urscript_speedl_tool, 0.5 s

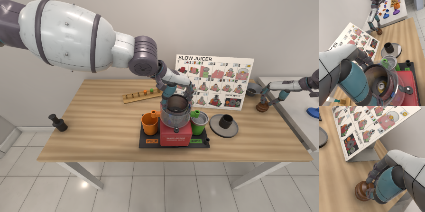R 628 572 552, -1 100 1, -64 -1 77, 11, tips 21 41 153, 34 73 155, 9 71 154. L 70 413 400, 2 100 0, -87 2 -50, 95, tips 22 -3 153, 34 -119 155, 9 -118 154. Base. Head 0 48. Camera 642, 0 74 67, 100 0 0

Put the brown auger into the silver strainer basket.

speedl(in_tool([0.000, 0.000, -0.001, 0.00, 0.00, 0.00]), a=5) # right
rq_move(255) # right
set_thumb([0.001, 0.011, -0.003]) # right
set_index([-0.001, -0.006, -0.001]) # right
set_middle([0.000, -0.009, -0.002]) # right
speedl(in_tool([0.000, 0.000, 0.000, 0.00, 0.00, 0.00]), a=5) # left
rq_move(0) # left
set_thumb([-0.002, 0.030, -0.003]) # left
set_index([0.000, -0.017, -0.001]) # left
set_middle([0.000, -0.017, 0.000]) # left
set_base([0.000, 0.000, 0.000])
set_head([0.00, 0.00])
